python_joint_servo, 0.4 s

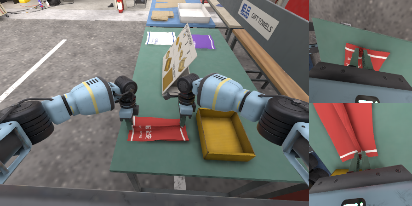R joints 89 14 -92 58 89 -86 -45, 524 -111 831, -25 0 -97, 97 -2 -25, 9. L joints 83 22 -82 71 -100 91 -43, 494 136 831, -26 0 -97, 97 -3 -26, 12. Torso joints 476. Base. Camera 143 4 1395, 66 3 -75, 5 -100 0
right.servo_j([1.554, 0.246, -1.605, 1.016, 1.552, -1.500, -0.784])
right.gripper.move(0.009)
left.servo_j([1.441, 0.376, -1.432, 1.237, -1.740, 1.596, -0.754])
left.gripper.move(0.012)
torso.move(0.476)
base.move(0.000, 0.000, 0.000)

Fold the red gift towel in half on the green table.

right.gripper.move(0.051)
left.servo_j([1.442, 0.377, -1.432, 1.238, -1.740, 1.596, -0.753])
left.gripper.move(0.050)
